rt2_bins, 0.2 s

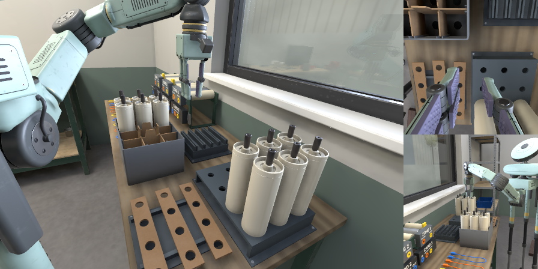R 536 -262 269, 1 1 -100, 64 -77 -1, 28. Base. Camera -2 -407 403, 88 18 -44, 22 -97 5

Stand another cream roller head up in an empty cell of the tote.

0 104 98 128 128 128 128 196 128 128 128
